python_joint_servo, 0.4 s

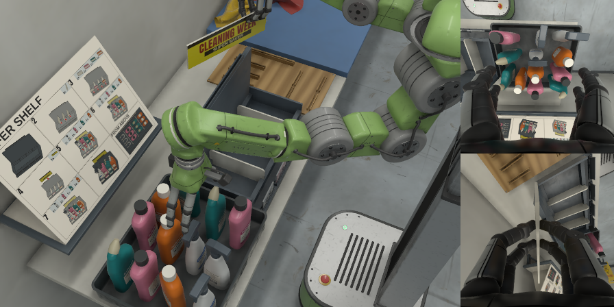R joints 1 17 60 46 132 153 -32, 611 -141 351, 12 25 -96, -91 43 -1, 0, tips 19 -7 146, 18 8 146, -18 8 146, -18 -7 146. L joints 39 10 79 29 107 162 -22, 462 501 345, 0 0 -100, 0 100 0, 126, tips 18 74 147, 18 -74 147, -18 -74 147, -18 74 147. Torso joints 836. Base. Camera 125 1020 1311, 26 -55 -79, -90 -43 0
right.servo_j([0.015, 0.291, 1.052, 0.803, 2.300, 2.671, -0.564])
right.gripper.move(0.000)
right.move_thumb(0.019, -0.007, 0.146)
right.move_index(0.018, 0.008, 0.146)
right.move_middle(-0.018, 0.008, 0.146)
right.move_ring(-0.018, -0.007, 0.146)
left.servo_j([0.676, 0.174, 1.371, 0.510, 1.872, 2.835, -0.377])
left.gripper.move(0.126)
left.move_thumb(0.018, 0.074, 0.147)
left.move_index(0.018, -0.074, 0.147)
left.move_middle(-0.018, -0.074, 0.147)
left.move_ring(-0.018, 0.074, 0.147)
torso.move(0.836)
base.move(0.000, 0.000, 0.000)

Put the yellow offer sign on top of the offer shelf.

right.servo_j([-0.152, 0.442, 0.955, 0.686, 2.368, 2.629, -0.708])
right.move_thumb(0.018, 0.007, 0.138)
right.move_index(0.018, -0.013, 0.135)
right.move_middle(-0.018, -0.013, 0.135)
right.move_ring(-0.018, 0.014, 0.134)
